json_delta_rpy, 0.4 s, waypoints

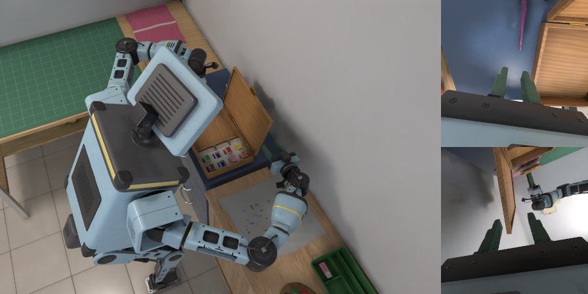R 582 -88 206, 0 99 -15, -99 2 13, 48. L 473 382 106, 2 0 -100, -17 -99 0, 26. Base. Camera 31 -759 1445, 25 50 -83, 91 -42 1

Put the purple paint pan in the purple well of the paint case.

{"right": {"position": {"x": 28.6, "y": 39.5, "z": 4.5}, "rotation": {"roll": 8.5, "pitch": 6.1, "yaw": -0.5}}, "left": {"position": {"x": -5.7, "y": 42.8, "z": 2.5}, "rotation": {"roll": 0.3, "pitch": 1.2, "yaw": 9.7}}}
